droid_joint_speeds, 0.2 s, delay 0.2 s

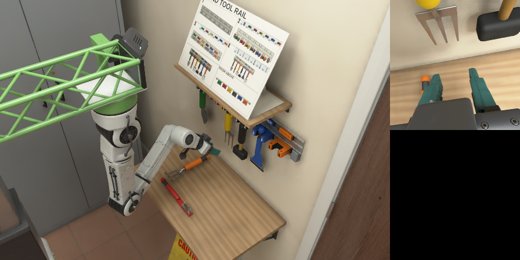R joints -7 -10 -16 127 -18 -75 18, 759 58 216, 70 1 -71, 1 -100 0, 45. Torso joints 595. Base. Camera 54 -841 1375, 41 61 -68, 83 -56 0

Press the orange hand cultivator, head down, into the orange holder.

[-0.14, 0.39, -0.19, -0.58, 0.24, -0.54, 0.36, 0.52, 0.000, 0.000, 0.000, 0.00]
